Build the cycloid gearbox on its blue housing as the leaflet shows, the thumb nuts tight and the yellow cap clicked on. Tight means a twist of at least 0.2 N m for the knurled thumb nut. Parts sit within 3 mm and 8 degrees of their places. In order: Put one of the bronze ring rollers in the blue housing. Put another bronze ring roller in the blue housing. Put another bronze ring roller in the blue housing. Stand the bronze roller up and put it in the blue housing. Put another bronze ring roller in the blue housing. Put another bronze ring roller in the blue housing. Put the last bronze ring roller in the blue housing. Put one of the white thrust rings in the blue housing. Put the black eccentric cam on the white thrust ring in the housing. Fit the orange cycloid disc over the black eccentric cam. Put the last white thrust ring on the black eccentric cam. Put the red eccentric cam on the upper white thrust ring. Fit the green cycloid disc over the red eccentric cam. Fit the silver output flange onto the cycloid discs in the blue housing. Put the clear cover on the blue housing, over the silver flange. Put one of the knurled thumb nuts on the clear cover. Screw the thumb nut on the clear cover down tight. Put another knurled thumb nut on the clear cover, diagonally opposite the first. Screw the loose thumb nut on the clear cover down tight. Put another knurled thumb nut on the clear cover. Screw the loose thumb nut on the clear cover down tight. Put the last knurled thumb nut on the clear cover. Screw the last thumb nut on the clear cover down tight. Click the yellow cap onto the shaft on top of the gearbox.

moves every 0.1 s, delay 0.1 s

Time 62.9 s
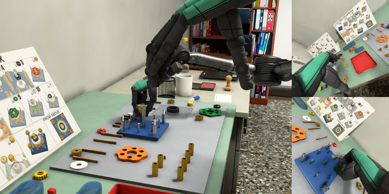C515 R498583507494600498400494494001t515537624i516559625m507545563r490543556l478542551e605554531 L518520358500600500598500479096t515512623i521394624m504394625r487393622l472396602e573521292

R500499500t500512496i502488495
Rt500504499i501496499
Rt500499500i500501500
R500498500t500499500i500501500
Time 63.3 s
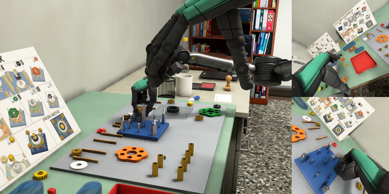C515 R498583507494600498400494494002t515536624i516560625m507545563r490543556l478542551e605554531 L518520358500600500598500479096t515512623i521394624m504394625r487393622l472396602e573521292

R500490500t500498500i499502500
R500478500
R500463499i500501500
R501454499t500498500m500499503r500498502l500499502
